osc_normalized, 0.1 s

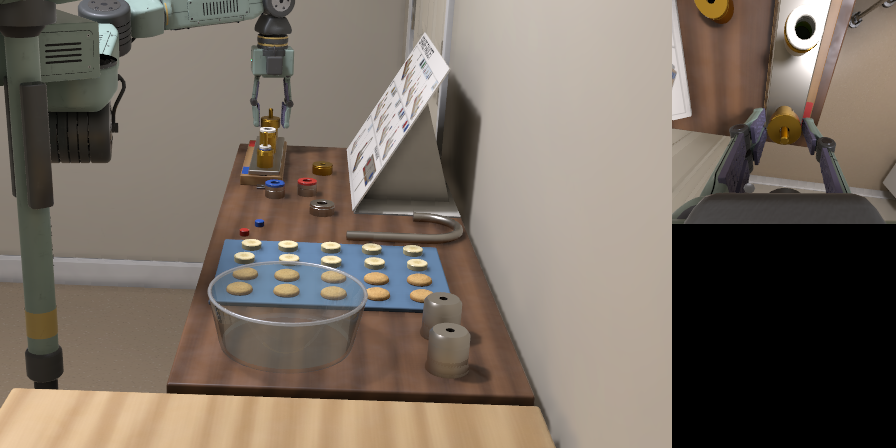R 774 269 78, 0 0 -100, -89 46 0, 47. Base. Camera -377 -1419 558, 59 74 -33, 79 -61 5

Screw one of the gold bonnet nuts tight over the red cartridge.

[0.002, 0.005, -0.003, -0.001, 0.000, 0.314, 0.22, 0.000, 0.000, 0.000]
